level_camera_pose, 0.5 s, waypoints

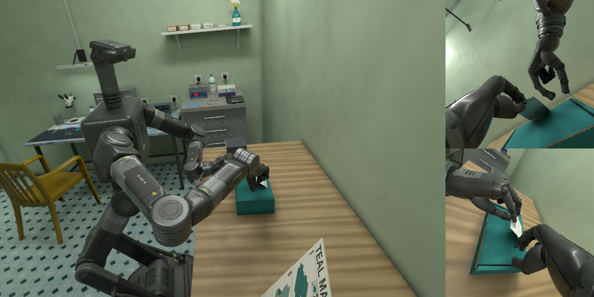R 78 579 835, 5 99 11, 40 -12 91, 20, tips 15 29 124, 23 64 126, 6 64 126, -10 40 66, -22 39 60. L 48 559 921, 88 47 -2, -47 88 1, 0, tips 15 -42 124, 23 -52 126, 6 -54 125, -10 -43 56, -22 -42 51. Base. Camera 1548, -4 44 90, 100 8 0
R519645459505599511540488591020t500500500i500500500m500500500r500500500l500500500 L512640480588547498453588501000t500500500i500500500m500500500r500500500l500500500 B500500500

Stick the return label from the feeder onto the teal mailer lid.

Rm500499500l500499499 L507649481t502487495i498509497m499507496l501501501
